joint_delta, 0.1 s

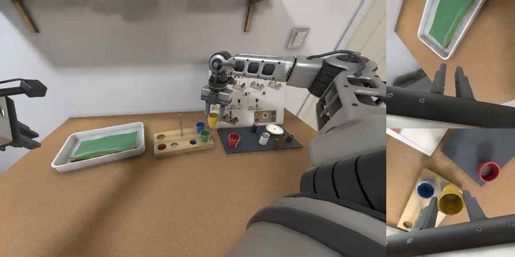R joints 114 69 -112 95 -82 90 -88, 437 -392 137, 0 0 -100, -92 -39 0, 47. L joints 119 36 -107 104 -95 73 -21, 522 135 221, 50 0 -87, -87 0 -50, 18. Torso joints 345. Base. Head -35 38. Camera 111 -50 432, 64 -46 -61, -58 -81 0

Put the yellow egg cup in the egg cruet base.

R502473498526511491550497 B500500500
